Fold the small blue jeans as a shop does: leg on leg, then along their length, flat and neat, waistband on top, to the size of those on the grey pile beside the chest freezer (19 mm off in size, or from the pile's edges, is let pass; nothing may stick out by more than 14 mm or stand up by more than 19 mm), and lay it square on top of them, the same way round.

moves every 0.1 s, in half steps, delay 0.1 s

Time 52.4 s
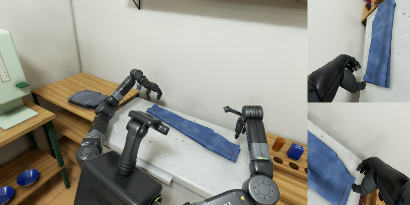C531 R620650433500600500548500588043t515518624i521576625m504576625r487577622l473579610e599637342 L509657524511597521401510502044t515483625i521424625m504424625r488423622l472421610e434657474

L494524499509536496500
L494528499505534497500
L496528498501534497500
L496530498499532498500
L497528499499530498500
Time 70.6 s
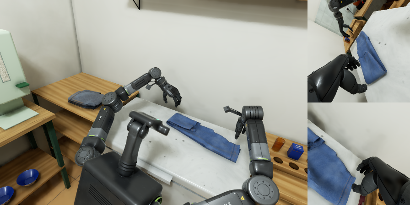C531 R620650433500600500548500588043t515518624i521576625m504576625r487577622l473579610e599638342 L535646495522596520418507557062t515492625i521415625m504415625r487414622l472412609e447636468

L462500523l500497499
L476498514l500499500
L489498505
L496498501
hold
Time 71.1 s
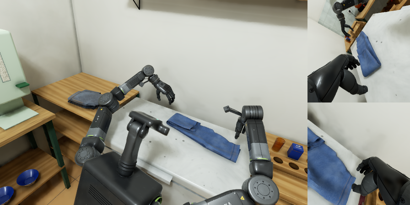C531 R620650433500600500548500588043t515518624i521576625m504576625r487577622l473579610e599638342 L527646501523596517418510557069t515496625i521411625m504411625r487410622l473408608e443638469

hold
hold
hold
hold
L501498497
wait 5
R497498499502504503500
R497498499503506505500
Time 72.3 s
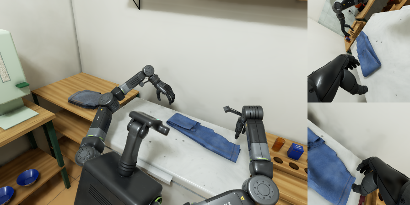C531 R620650433500600500548500588043t515518624i521576625m504576625r487577622l473579610e599638342 L527646501523596517418510557069t515496625i521411625m504411625r487410622l473409608e443637469

R496498501504510509500
R496500501505514514500
R494500502505520518500
R494500502506522520500
R494498502508526523500
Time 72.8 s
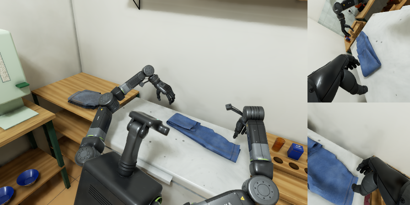C531 R619651433489599504558503581043t515518624i521576625m504576625r487577622l473579610e599639342 L527647501523596517418510557069t515496625i521411625m504411625r487410622l473409608e443638469

R494498502508530526500e498498501
R495498503510534529500
R494498506510538532500
R494500506510540537500
R494500506510544539500
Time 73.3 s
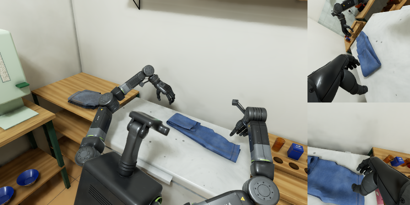C531 R617651435468593518577514563043t515518624i521576625m504576625r487577622l473579610e599639342 L527646501523596517418510557069t515496625i521411625m504411625r487410622l473409608e443638469

R499498506508546540500
R499496506509550542500
R502496506509554545500e499500503
R503498505508556548500
R505496504508558550500
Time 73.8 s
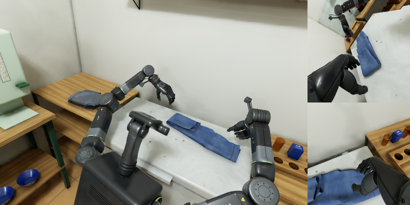C531 R617650438450575542586541530043t515518624i521576625m504576625r487577622l473579610e600640342 L527646501523596517418510557069t515496625i521411625m504411625r487410622l473409608e443637469

R508500504504560553500
R509498503503562554500
R511498502503564554500
R512500499501566555500
R513502498500568558500
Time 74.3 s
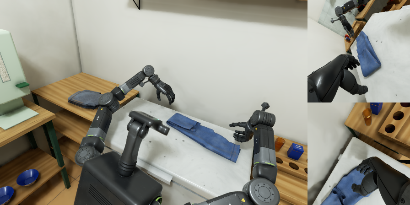C531 R620649440452550572564576491043t515518624i521576625m504576625r487577622l473579610e600641341 L527647501523596517418510557069t515496625i521411625m504411625r487410622l473409608e443637469

R515504497498568557500
R517506493496568558500
R515508490494568559500
R514510488492568559500e499498503
R513512487489568558500
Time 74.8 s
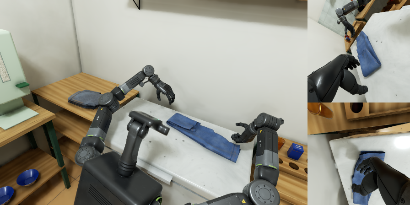C531 R625651440480534592507594466043t515518624i521576625m504576625r487577622l473579610e601643341 L527647501523596517418510557069t515496625i521411625m504411625r487410622l473409608e443637469

R512510485489566558500
R508514483488564557500
R507514481486564558500
R504514481485562556500
R501514480482560556500
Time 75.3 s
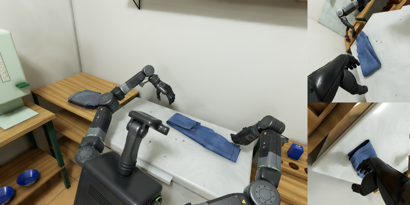C531 R629655436513543589444577471043t515518624i521576625m504576625r487577622l473579610e601643340 L527647501523596517418510557069t515496625i521411625m504411625r487410622l473409608e443637469

R498512479483558553500
R497510481483556553500
R494510480481554551500
R492508481480550550500
R490506482481546547500
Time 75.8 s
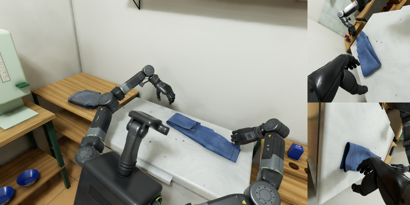C531 R629659431528565571409540499043t515518624i521576625m504576625r487577622l473579610e601644340 L527646501523596517418510557069t515496625i521411625m504411625r487410622l473409608e443637469

R489504483481544544500
R487504485482540541500
R487502485483538538500
R488500486484536537500
R488498489485532534500
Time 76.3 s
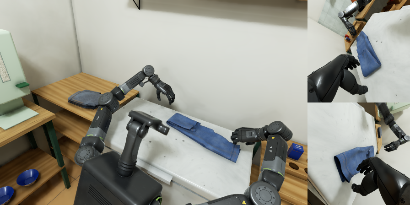C531 R627661427522584549405508529043t515518624i521576625m504576625r487577622l473579610e601645340 L527646501523596517418510557069t515496625i521411625m504411625r487410622l473409608e443637469

R489498491485528532500
R489496491486524526500e501510509
R490496492489520522500
R493496493489518519500 L497498499
R492494496492514517500
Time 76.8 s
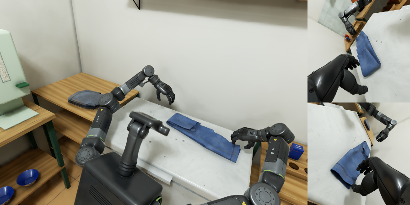C531 R625662424509593535413490549043t515518624i521576625m504576625r487577622l473579610e602646340 L527647501523596517418510557069t515496625i521411625m504411625r487410622l473409608e443638469

R491496494493510512500 L495494496500500500500
R494498494496508508500 L498498497
R496498498496506505500
R497498499499502503500
hold
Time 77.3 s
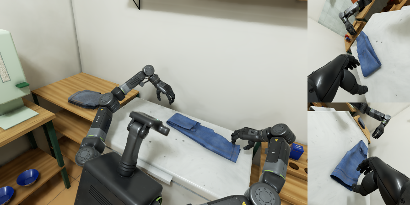C531 R623661423504595531419485556043t515518624i521576625m504576625r487577622l473579610e602646340 L527646501523596517418510556069t515496625i521411625m504411625r487410622l473409608e443638469

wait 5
R497496499
hold
hold
R497498499
hold
R497502499
R497510499
R498520501
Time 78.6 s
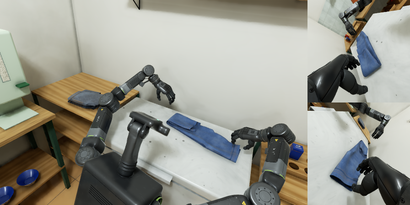C531 R623662423504595531418485556043t515518624i521576625m504576625r487577622l473579610e602646340 L527646501523596517418510557069t515496625i521411625m504411625r487410622l473409608e443638469

R498526501
R498530501
R498532501
R497530502
R497524502
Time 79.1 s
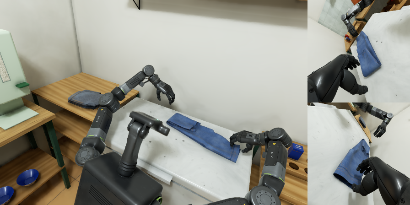C531 R624669424504595531418485556043t515518624i521576625m504576625r487577622l473579610e603650338 L527646501523596517418510557069t515496625i521411625m504411625r487410622l473409608e443638469

R497518499
hold
R497500499
hold
hold
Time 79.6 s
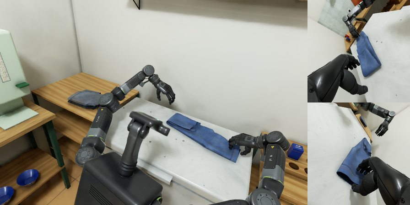C531 R624673424504595531419485556043t515518624i521576625m504576625r487577622l473579610e604652337 L527646501523596517418510557069t515496625i521411625m504411625r487410622l473409608e443638469

R497500499t500498500i500501500m500501500r500502500l500502500
R498504501t500495500i500505500m500505500r500505500l500505500
R498506501499500498500t500495500
R498506501
R498508501
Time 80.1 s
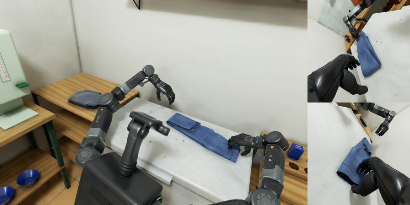C531 R624674425504595531418485556051t515514624i521580625m504580625r487581622l473583610e604652337 L527646501523596517418510557069t515496625i521411625m504411625r487410622l473409608e443638469

R498510501
R498508501499500498500
R497506502
R497506502
R498504501
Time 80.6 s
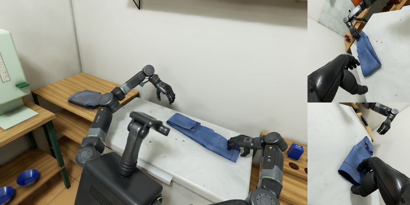C531 R624676425505595530418487556053t515513624i521581625m504581625r487581622l473583610e604653338 L527646501523596517418510557069t515496625i521411625m504411625r487410622l473409608e443638469

R498502501
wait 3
R499500498
R499502498
Rt501500500
hold
R499502498500500500500
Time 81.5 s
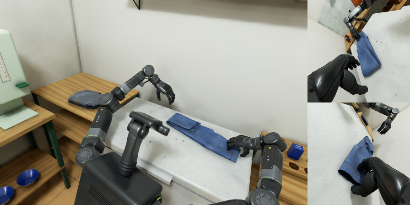C531 R624677426505595530418487556053t515512624i521581625m504581625r487581622l473583610e604653338 L527646501523596517418510557069t515496625i521411625m504411625r487410622l473409608e443638469

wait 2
R496502501500500500500t501503500i500498500m500499500r500495500l500496500
R494502502t501512499i500494500m500497499r500494500l500494500
R492502503t502527496i499487499m500493499
Rt503531493i499484498m500491499r500497500l500497500 L497498499
R494498502501500502500t503527492i500484497m500489499r500494500l500494500
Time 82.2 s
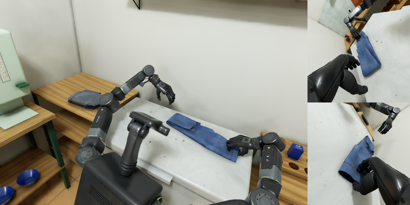C531 R623678426506595529418488556029t515530622i521572625m504576625r487576622l473578610e604653338 L527646501523596517418510557069t515496625i521411625m504411625r487410622l473409608e444638469

Rt501510497i500489498m500491499r500491500l500492500
R494498499502500503500t500497502i500494499r500491500l500491499
R493500500t499493503i500497500m500498500r500494500
R494500502502500503500t499492504i500500501m500501501r500498500l500498500
R494498502t499489503i500504501m500502501r500502500l500502500
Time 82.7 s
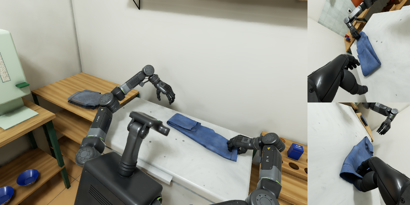C531 R622678427504595531419485556010t516539621i521562624m504566624r487565622l473567609e604654338 L527646501523596517418510557069t515496625i521411625m504411625r487410622l473409608e443638469

R494498502502500503500t499487503i500506501m500503501r500504500l500504500
R494498502502500503500t499492502i501504501m500500501r500502500l500502500
R494498502502500503500t500494502
R496500501502500503500t500503500i500499500m500499500r500495500l500495500
R496502501503500505500t502517495i499492498m500496498
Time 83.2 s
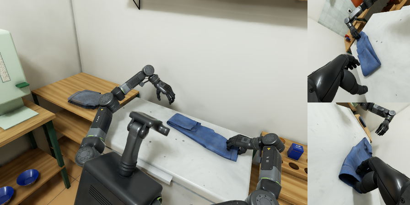C531 R621677427501595532419482556024t515528624i521567625m504567625r487568622l473570609e604654338 L527646501523596517418510557069t515496625i521411625m504411625r487410622l473409608e443638469

R495502503504500507500t504529489i499485496m500493497r500496500l500496500
R495498503506500506500t505537481i499480492m501490496r500498500l500498500
R494498502505500504500t504528484i500482493m501491497r500498500l500498500
R494498499504500507500i500481493r500498500l500498500
R496498501506500508500t504525485m500492497r500498500l500498500
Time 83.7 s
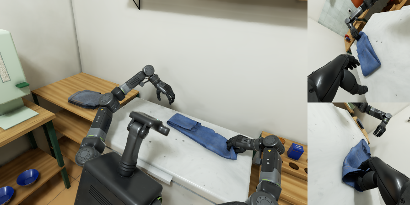C531 R620678428497593536420476555000t516547619i521561624m505561623r487562622l472564609e604656337 L527646501523596517418510557069t515496625i521411625m504411625r487410622l473409608e443638469

R496500501t504526484i498479491m500491497r500497500l500497500
R494500502m500490497r500497500l500497500
R492500503t504527484i499478491
Rr500498500l500498500
Ri500477490m501490496
